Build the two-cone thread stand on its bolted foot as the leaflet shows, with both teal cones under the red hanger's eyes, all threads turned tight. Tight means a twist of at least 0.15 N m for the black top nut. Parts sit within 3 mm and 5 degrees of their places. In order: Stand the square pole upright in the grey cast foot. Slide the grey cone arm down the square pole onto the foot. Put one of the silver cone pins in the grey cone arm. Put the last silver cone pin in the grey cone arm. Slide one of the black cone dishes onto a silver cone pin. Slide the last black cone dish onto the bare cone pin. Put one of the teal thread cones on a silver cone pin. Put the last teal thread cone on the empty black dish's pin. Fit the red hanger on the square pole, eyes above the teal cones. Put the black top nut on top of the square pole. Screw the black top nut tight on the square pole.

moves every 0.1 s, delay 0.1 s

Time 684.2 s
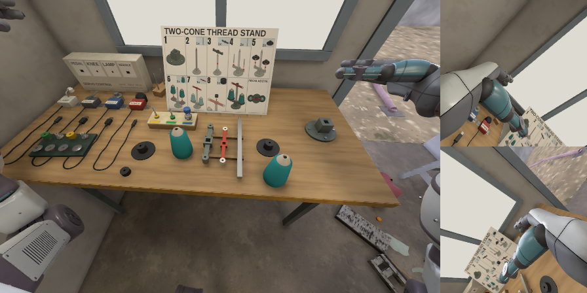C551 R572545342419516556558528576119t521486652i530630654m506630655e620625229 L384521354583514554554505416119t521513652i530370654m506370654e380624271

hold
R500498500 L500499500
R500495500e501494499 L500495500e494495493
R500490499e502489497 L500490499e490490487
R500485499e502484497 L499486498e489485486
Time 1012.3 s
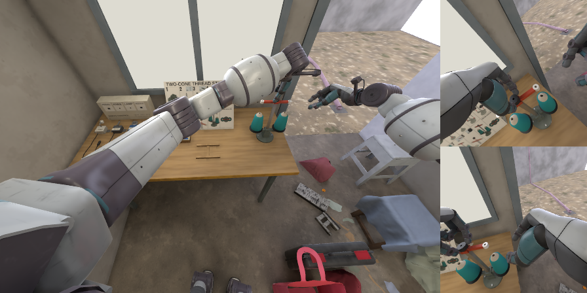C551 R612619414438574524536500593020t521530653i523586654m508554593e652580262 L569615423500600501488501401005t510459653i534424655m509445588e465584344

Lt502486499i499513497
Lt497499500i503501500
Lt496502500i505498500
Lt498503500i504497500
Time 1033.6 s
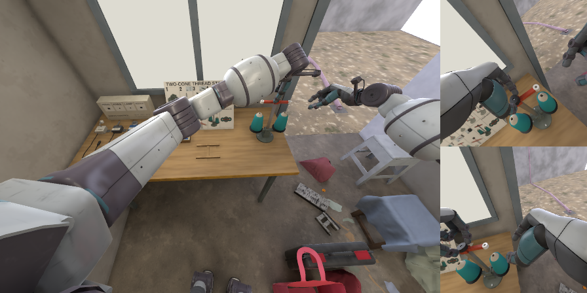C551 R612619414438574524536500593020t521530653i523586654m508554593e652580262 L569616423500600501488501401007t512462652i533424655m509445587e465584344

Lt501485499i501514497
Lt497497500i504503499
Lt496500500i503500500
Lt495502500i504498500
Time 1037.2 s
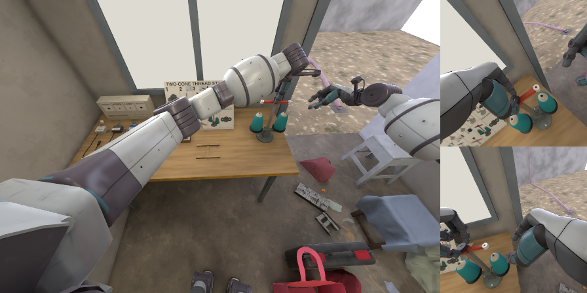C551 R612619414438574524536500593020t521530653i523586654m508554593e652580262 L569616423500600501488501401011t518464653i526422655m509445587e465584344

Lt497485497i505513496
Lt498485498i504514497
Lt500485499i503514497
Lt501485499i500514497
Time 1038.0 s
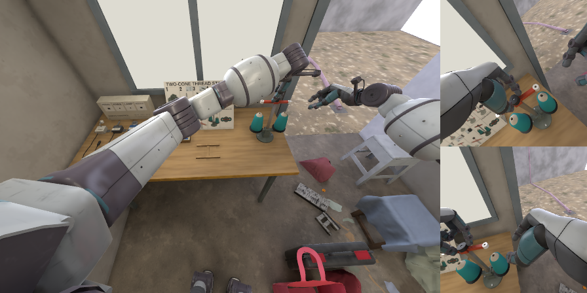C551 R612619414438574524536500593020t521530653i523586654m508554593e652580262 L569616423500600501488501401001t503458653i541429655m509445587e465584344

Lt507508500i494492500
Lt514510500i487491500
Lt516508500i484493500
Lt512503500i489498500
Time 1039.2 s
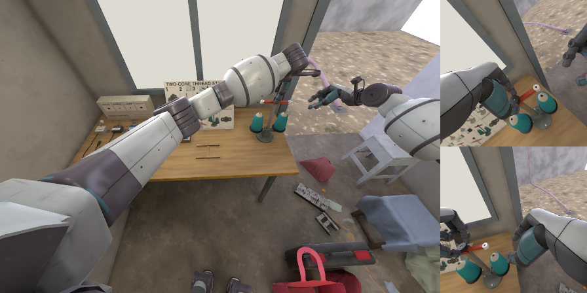C551 R612619414438574524536500593020t521530653i523586654m508554593e652580262 L569616423500600501488501401011t517464653i527422655m509445587e465584344

Lt497484498i505514497
Lt499484498i504514497
Lt500485499i501514497
Lt502486498
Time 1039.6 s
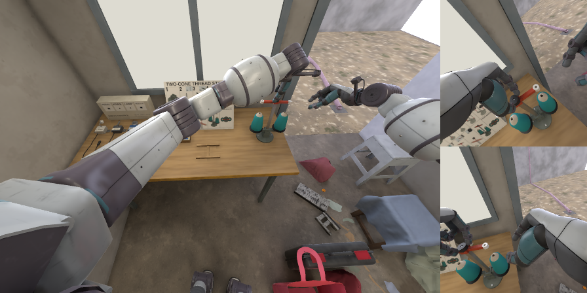C551 R612619414438574524536500593020t521530653i523586654m508554593e652580262 L569616423500600501488501401003t508459652i537427655m509445587e465584344

Lt497499500i503500500
Lt496502500i505498500
Lt497503500i503496500
Lt503507500i497493500
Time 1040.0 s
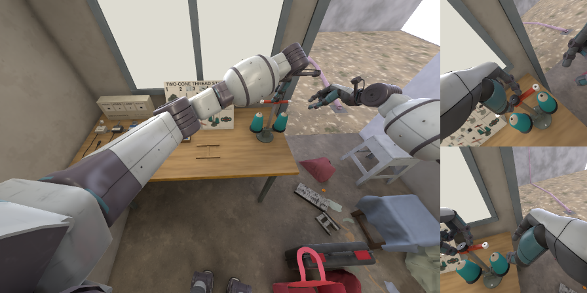C551 R612619414438574524536500593020t521530653i523586654m508554593e652580262 L569616423500600501488501401002t503458652i541428655m509445587e465584344

Lt511509500i489491500
Lt517509500i485492500
Lt515505500i487496500
Lt509498499i493503499
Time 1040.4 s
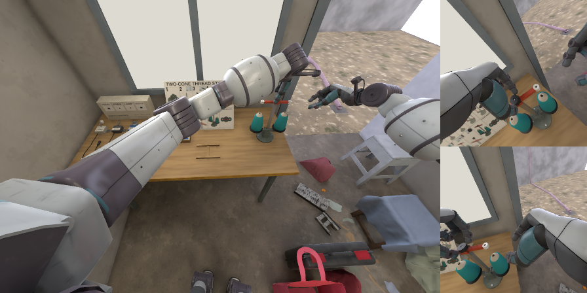C551 R612619414438574524536500593020t521530653i523586654m508554593e652580262 L569616423500600501488501401016t516467653i528418655m509445587e465584344

Lt504491498i498510498
Lt502487498i501513498
Lt499488498i502512498
Lt498489498
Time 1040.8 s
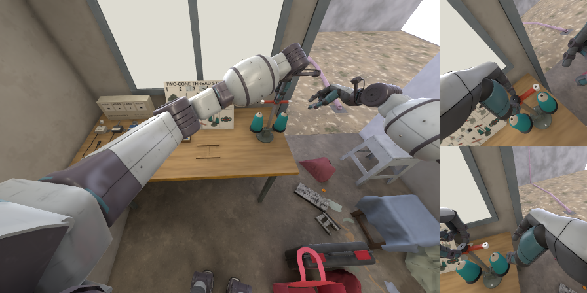C551 R612619414438574524536500593020t521530653i523586654m508554593e652580262 L569616423500600501488501401011t522465652i524422655m509445587e465584344

Lt496488497i503512496
Lt496487497i505512496
Lt496486497i506513496
Lt496485498i505513497
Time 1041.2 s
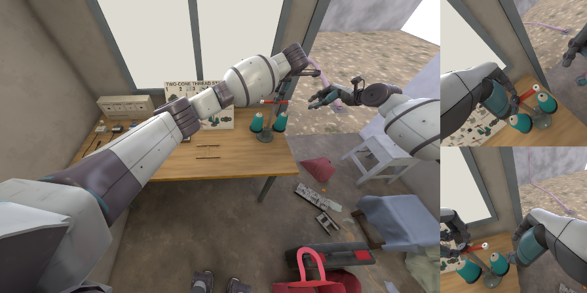C551 R612619414438574524536500593020t521530653i523586654m508554593e652580262 L569616423500600501488501401010t516464652i529423655m509445587e465584344

Lt498485498i504514497
Lt500485499i502514497
Lt501485499i500514497
Lt497498500i503502500
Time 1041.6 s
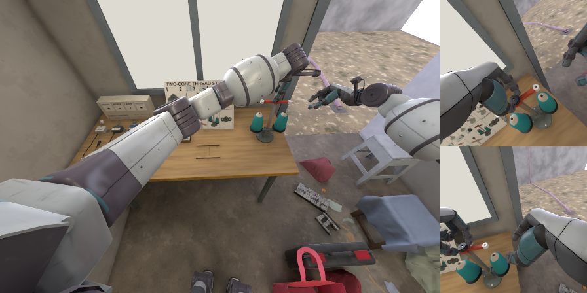C551 R612619414438574524536500593020t521530653i523586654m508554593e652580262 L569616423500600501488501401001t507458652i537428655m509445587e465584344

Lt496501500i504499500
Lt497503500i504497500
Lt501505500i500495500
Lt508509500i492492500
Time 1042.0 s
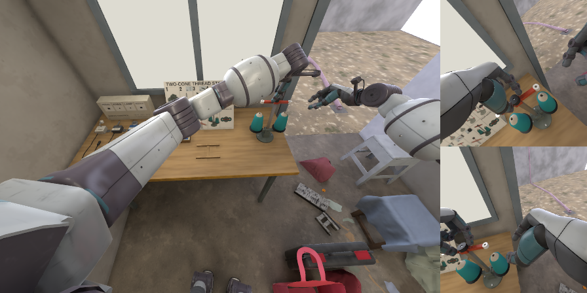C551 R612619414438574524536500593020t521530653i523586654m508554593e652580262 L569616423500600501488501401003t502459653i542427655m509445587e465584343

Lt515510500i486491500
Lt516507500i485493500
Lt510501499i490499499
Lt505493499i496507499
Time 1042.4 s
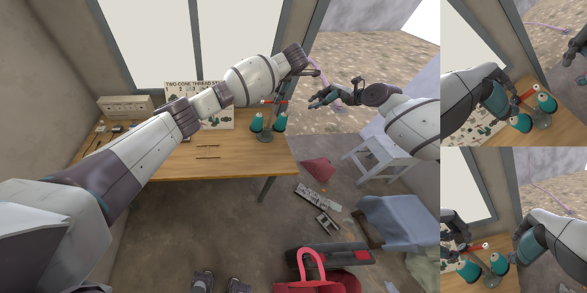C551 R613619414438574524536500593020t521530653i523586654m508554593e652580262 L569616423500600501488501401017t519468653i526417655m509445587e465584344

Lt503488498i500513498
Lt499488498i501513498
Li502512497
Lt497488498i503511497
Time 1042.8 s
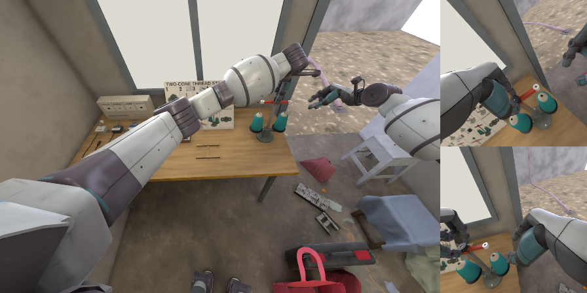C551 R612619414438574524536500593020t521530653i523586654m508554593e652580262 L569616423500600501488501401011t520465652i524422655m509445587e465584344

Lt497488497i505512496
Lt496487497i505512496
Lt496485497i505513496
Lt497484498i504514497
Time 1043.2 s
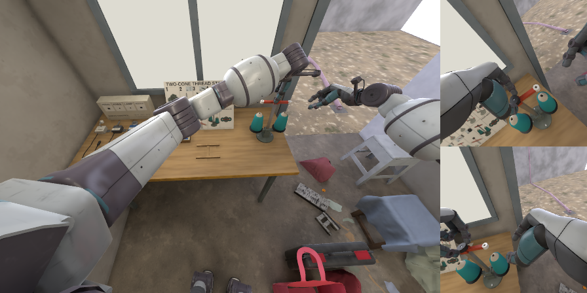C551 R612619414438574524536500593020t521530653i523586654m508554593e652580262 L569616423500600501488501401009t514463652i530423655m509445587e465584344

Lt499484499i503514497
Lt501485499i501514497
Lt497497500i504503500
Lt497500500i504501500
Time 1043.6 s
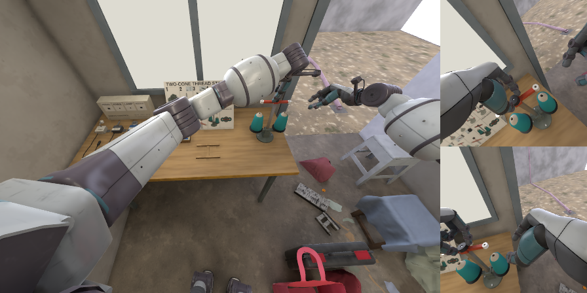C551 R613619414438574524536500593020t521530653i523586654m508554593e652580262 L569615423500600501488501401000t505457653i537428655m509445587e465584344

Lt496502500i505499500
Lt499503500i502497500
Lt505507500i496493500
Lt513510500i488491500
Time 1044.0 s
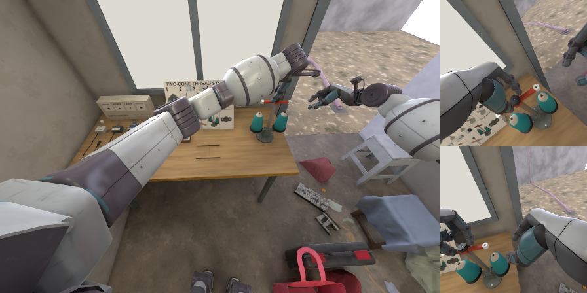C551 R612619414438574524536500593020t521530653i523586654m508554593e652580262 L569616423500600501488501401004t503459653i542426655m509445587e465584343

Lt516509500i484492500
Lt513504499i488497499
Lt508496499i494504499
Lt504489498i499510498
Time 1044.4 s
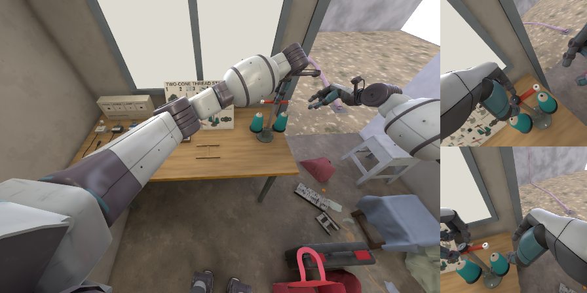C551 R612619414438574524536500593020t521530653i523586654m508554593e652580262 L569616423500600501488501401016t520468652i525418655m509445587e465584344

Lt502487498i501513498
Lt498489498
Li502512497
L500501500t497488498i504512497
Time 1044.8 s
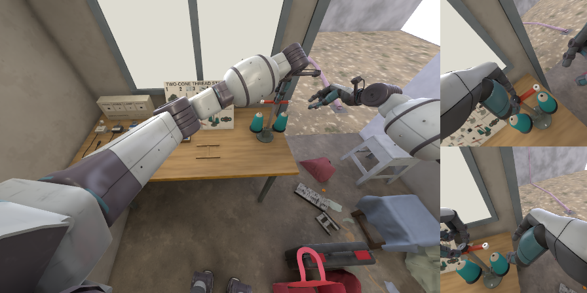C551 R612619414438574524536500593020t521530653i523586654m508554593e652580262 L569616423500600501488501401011t520465652i524422655m509445587e465584344

Lt496487497i505512496
Lt496486497i506513496
Lt497485498i505514497
Lt498484498i504514497
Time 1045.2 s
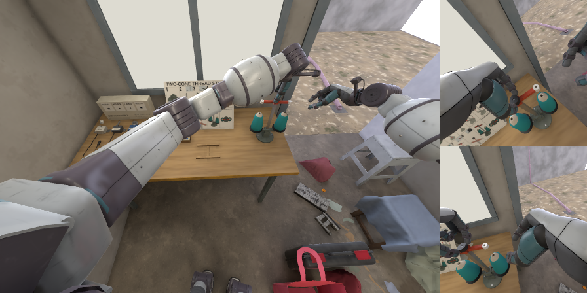C551 R612619414438574524536500593020t521530653i523586654m508554593e652580262 L569616423500600501488501401008t513462652i532424655m509445587e465584344

Lt500485499i502514497
Lt502486498i500513496
Lt497498500i503501500
Lt496502500i504498500
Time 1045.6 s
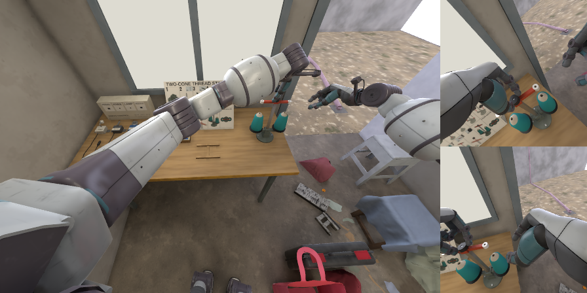C551 R613619414438574524536500593020t521530653i523586654m508554593e652580262 L569616423500600501488501401000t506456652i539429655m509445587e465584344

Lt496503500i503497500
Lt501506500i498494500
Lt510509500i491491500
Lt516510500i485491500
